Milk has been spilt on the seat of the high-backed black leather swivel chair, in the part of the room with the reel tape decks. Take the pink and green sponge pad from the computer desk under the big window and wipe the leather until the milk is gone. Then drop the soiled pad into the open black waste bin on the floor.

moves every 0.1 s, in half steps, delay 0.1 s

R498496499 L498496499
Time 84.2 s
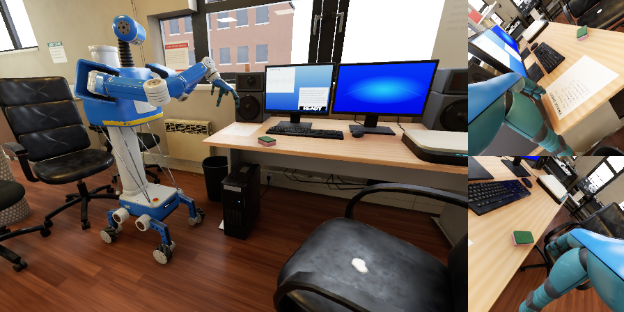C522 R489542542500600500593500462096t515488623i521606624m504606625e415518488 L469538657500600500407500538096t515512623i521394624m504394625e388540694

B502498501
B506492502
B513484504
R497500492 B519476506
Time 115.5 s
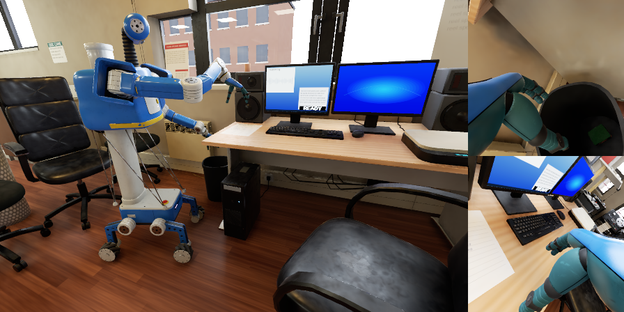C522 R502542578500600500600500495096t515488623i521606624m504606625e450518503 L447652682500600500415500447077t515499624i521408625m504408625e351566669

done
